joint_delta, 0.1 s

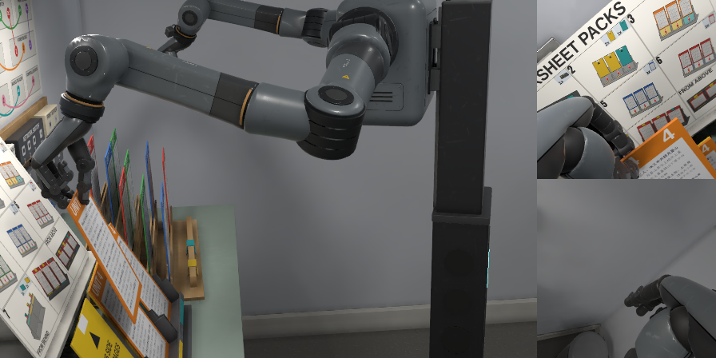R joints 58 61 -34 61 -128 71 -149, 723 -394 357, 0 0 -100, 91 -42 0, 96, tips 17 -13 122, 29 106 123, 6 107 125, -18 107 121. L joints -12 72 26 103 68 -86 21, 444 585 340, -23 -10 -97, -91 -34 25, 0, tips 17 -40 122, 24 -53 124, 6 -53 124, -14 -42 56. Torso joints 768. Base. Camera -176 1572 689, 29 -92 -28, -96 -29 -4

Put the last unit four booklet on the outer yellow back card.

L513510487399522503411500t505469484i499518491m500514491r500500501 B500500500
